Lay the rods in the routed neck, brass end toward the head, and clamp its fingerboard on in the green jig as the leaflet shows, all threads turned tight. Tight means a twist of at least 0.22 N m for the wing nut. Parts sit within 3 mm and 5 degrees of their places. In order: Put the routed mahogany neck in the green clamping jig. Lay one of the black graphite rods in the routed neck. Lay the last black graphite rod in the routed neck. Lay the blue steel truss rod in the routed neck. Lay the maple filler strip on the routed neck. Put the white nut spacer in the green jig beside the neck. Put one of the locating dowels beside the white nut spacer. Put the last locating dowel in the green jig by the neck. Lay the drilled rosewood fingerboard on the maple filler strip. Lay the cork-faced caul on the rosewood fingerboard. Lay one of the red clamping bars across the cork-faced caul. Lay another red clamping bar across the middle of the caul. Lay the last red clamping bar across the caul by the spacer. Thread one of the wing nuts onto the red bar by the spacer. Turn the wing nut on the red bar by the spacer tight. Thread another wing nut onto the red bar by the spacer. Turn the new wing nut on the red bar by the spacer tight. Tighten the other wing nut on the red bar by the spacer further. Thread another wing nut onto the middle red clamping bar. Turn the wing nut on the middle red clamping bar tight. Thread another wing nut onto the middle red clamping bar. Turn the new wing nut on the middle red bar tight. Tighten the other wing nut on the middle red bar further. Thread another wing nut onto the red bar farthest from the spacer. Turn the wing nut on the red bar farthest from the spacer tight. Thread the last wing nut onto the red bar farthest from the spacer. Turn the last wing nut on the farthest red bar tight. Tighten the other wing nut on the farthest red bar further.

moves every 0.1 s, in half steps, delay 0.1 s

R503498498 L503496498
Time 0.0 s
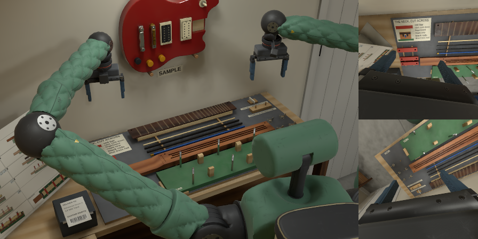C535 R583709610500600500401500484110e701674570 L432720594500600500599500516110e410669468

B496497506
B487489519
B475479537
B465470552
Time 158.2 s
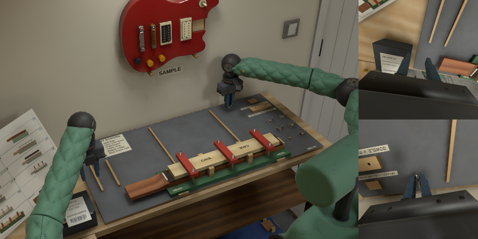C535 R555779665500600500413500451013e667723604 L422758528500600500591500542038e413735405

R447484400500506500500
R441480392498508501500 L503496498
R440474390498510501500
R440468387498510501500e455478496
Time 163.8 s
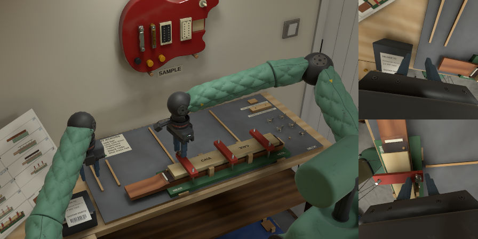C535 R499764566500600500445500583046e623688587 L422758528500600500591500542038e413735406

R504494499
R504494499
R504488499
R505484496
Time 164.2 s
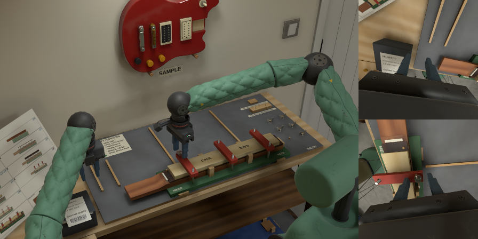C535 R500764566500600500445500583046e623688587 L422758528500600500591500542038e413735406

R516482488
R530486480501498502500
R550492480501490502500e529498506
R560496483500480500500e538504511
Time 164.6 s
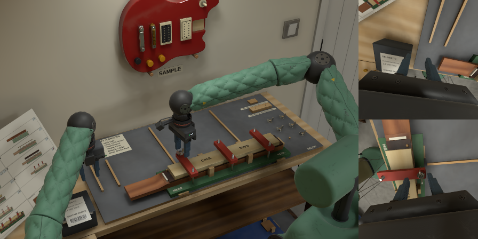C535 R503761563500600500444500583046e629686588 L422758528500600500591500542038e413735406

R541496482500474500500
R512498473499472498500
R485498474499472498500
R472498479499472498500
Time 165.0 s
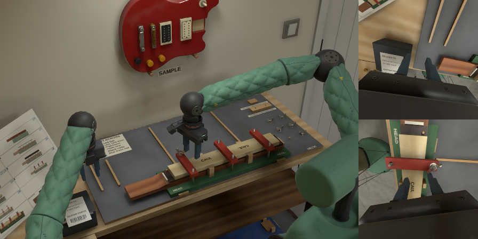C535 R510761559500600500430500571046e631687589 L422757528500600500591500542038e413735406

R460498487500470500500
R458498497500472500500
R470498513498472501500
R487498530498472501500e483526508
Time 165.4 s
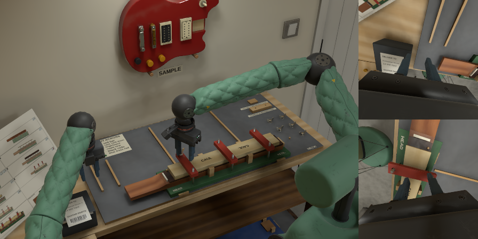C535 R502761558501600500417500556046e623690589 L422758528500600500591500542038e413735406

R507498540501472502500
R523496540501472502500
R538496541501472502500
R548496537500474500500
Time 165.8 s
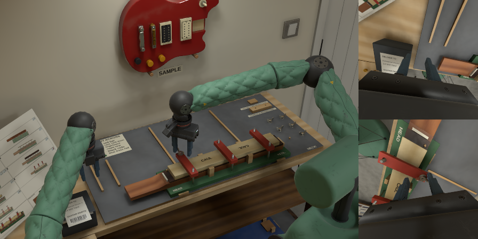C535 R503761565500600500407500538046e629694592 L422758528500600500591500542038e413735406

R546498518500474500500
R539498498500474500500
R523496480502472499500
R507496470502472499500
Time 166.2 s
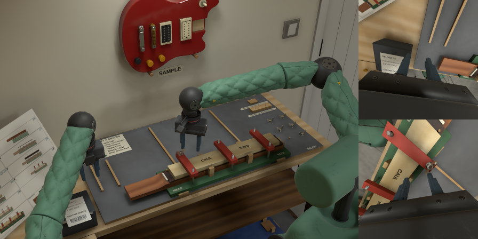C535 R511761568499600500402499519046e635696594 L422758528500600500591500542038e413735406

R491496462500472500500e468506497
R482498459500472500500
R472498469500472500500
R466498488500472500500
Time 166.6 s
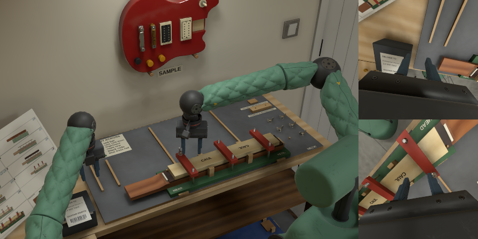C535 R508761561500600501400500499046e630696593 L422758528500600500591500542038e413735406

R470498510499472498500
R479498528498472501500
R491498542498474501500
R503496550501474502500
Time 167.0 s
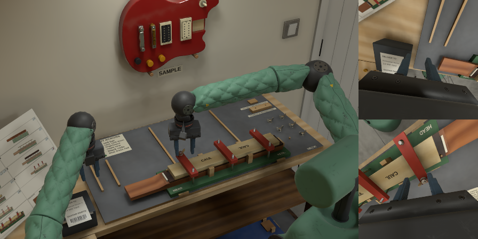C535 R503761564500600500402500480046e626701594 L422758528500600500591500542038e413735406

R514496552501474502500
R523496548500472500500e516518511
R530498527500472500500
R531496502502472499500
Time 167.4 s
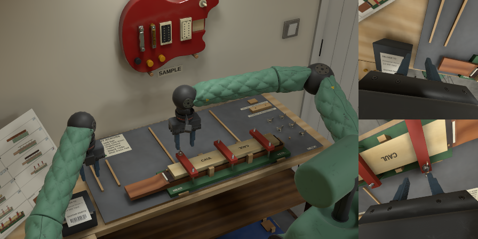C535 R505761574500600499408500461046e631703596 L422758528500600500591500542038e413735406

R526498481502474499500
R516496468500474500500
R508498457500472500500
R499498453500472500500
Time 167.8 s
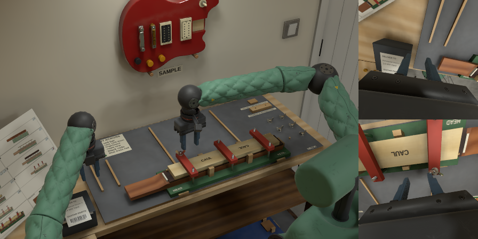C535 R509761571500600500417500444046e633704597 L422758528500600500591500542038e413735406

R484498462500472500500
R471496482500472500500
R466496505498472501500
R469498518498474501500
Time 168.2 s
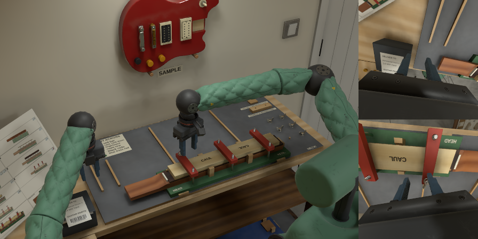C535 R505761565500600501430501429046e627706596 L422758528500600500591500542038e413735406

R476500511500484500500e466512495
R482500493e467504492
R489498486e474506495
Re484510499
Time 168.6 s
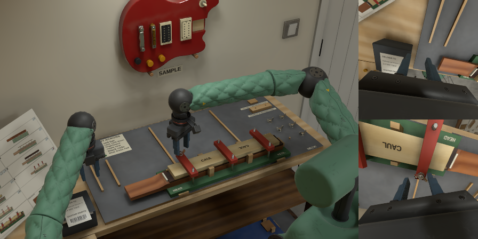C535 R500762566500600500437500422046e623706595 L422758528500600500591500542038e413735406

hold
hold
R504492499
R503486500
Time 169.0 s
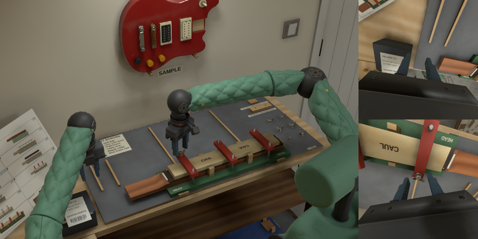C535 R500761566500600500437500422046e623706595 L422758528500600500591500542038e413735406

R502478499
R504478499
R514484505500504500500
R527492512500512500500
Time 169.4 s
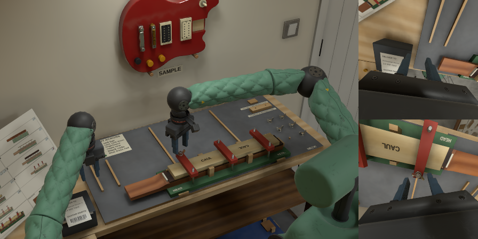C535 R500758566500600500437500422046e624705595 L422758528500600500591500542038e413735406

R545496524498522501500e533500508
R562498533498532501500
R583498547500544500500
R598502554500552500494
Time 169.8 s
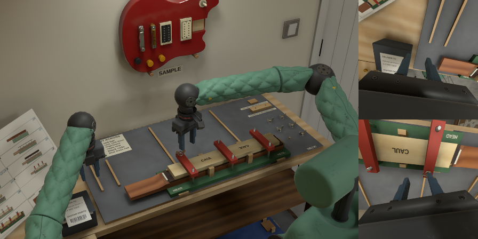C535 R510758572500600500424500435046e637704597 L422758528500600500591500542038e413735406

R609504561500556500500e601502511
R614508565500560500500e608500507
R613504563500560500500e604502502
R615502563500560500500e606508498
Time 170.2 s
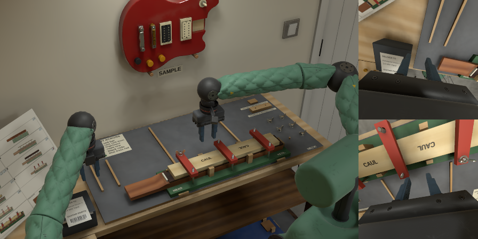C535 R531759585499600500404499471040e661703599 L422758528500600500591500542038e413735406

R617498565500562500500e605510493
R617498565499562498500e602508489
R618498567499562498500e599510485
R618498567502562499500e597514482
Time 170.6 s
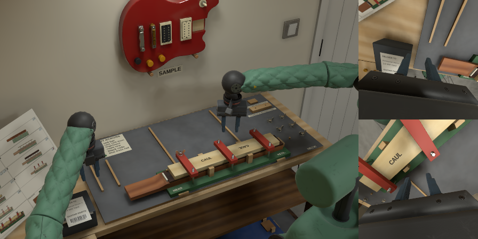C535 R555760598500600500401500514040e685704596 L422758528500600500591500542038e413735406

R618498567502562499500e594516479
R617502565500560500500e590518477
R613516563500558500500e583524477
R614536565500560500500e580534477
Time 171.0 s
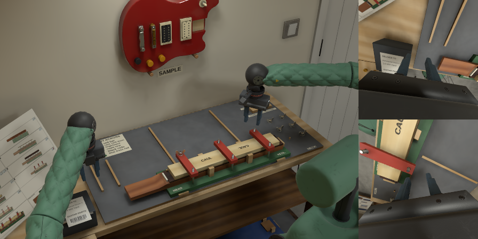C535 R578760612499600500416500555040e706707590 L422758528500600500591500542038e413735406

R609558561500558500500e573544480
R601568557500554500500e564546482
R585560546500544500500e551536484
R568538537502534499500
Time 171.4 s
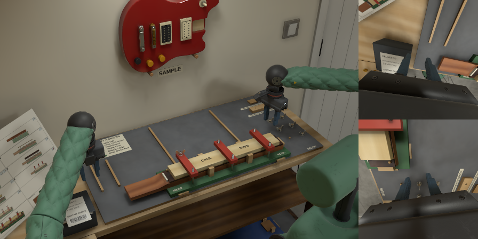C535 R599773625499600500445500583040e722716585 L422758528500600500591500542038e413735406

R544516522502522499500
R524506512502512499500
R511500504500506500500
hold
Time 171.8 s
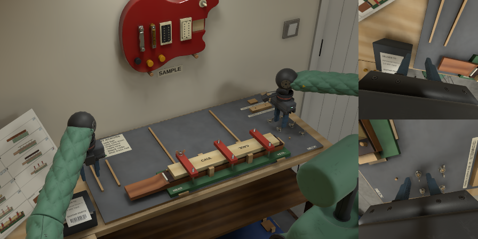C535 R607777629500600500457500590040e726718583 L422758528500600500591500542038e413735406

hold
hold
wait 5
R503508500500500500486
R502518499
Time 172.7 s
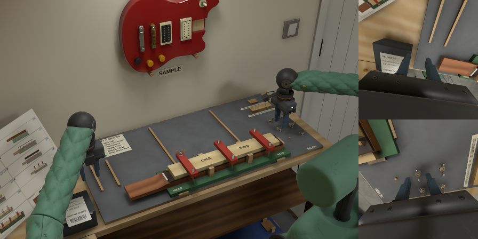C535 R607777629500600500457500591037e726718584 L422758528500600500591500542038e413735406

R502524499500498500500
R502522499
R503522498
R503520498
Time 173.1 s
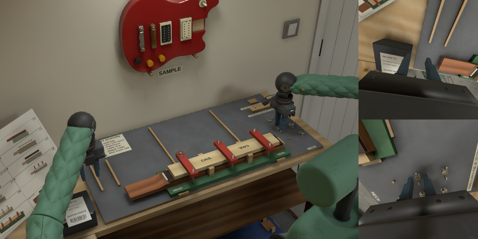C535 R607782629500600500457500590026e726720584 L422758528500600500591500542038e413735406

R503512498
R502504499500500500474
R502498499
hold
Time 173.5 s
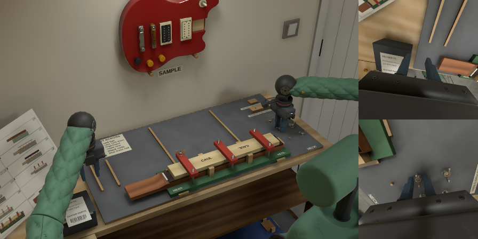C535 R607784629500600500457500590014e726721584 L422758528500600500591500542038e413735406

hold
hold
R502488499
R502478499
R502470499
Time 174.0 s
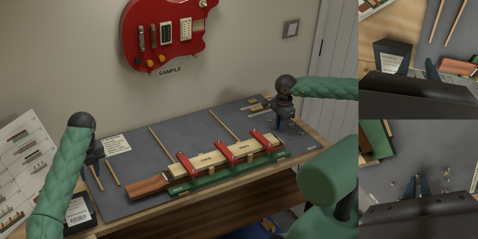C535 R607783629500600500457500590013e726720584 L422758528500600500591500542038e413735406

R502470499e490486503
R499478496
R494484492
R482474479
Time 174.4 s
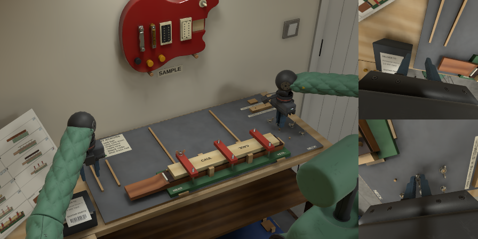C535 R606778628500600500457500590013e725718584 L422758528500600500591500542038e413735406

R468452467
R448428451500498500500
R433414438e440452517
R420424427500498500500e432448519
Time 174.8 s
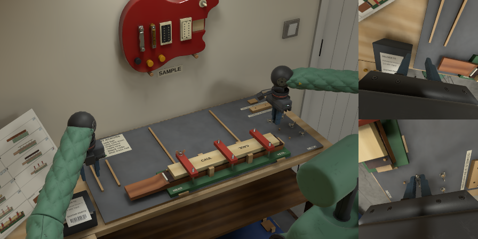C535 R596766619500600500456500590013e719711586 L422758528500600500591500542038e413735406

R415448421500498500500e424456522
R409472416e416464525
R410488417498498501500e414470525
R410494417498496501500e411474525
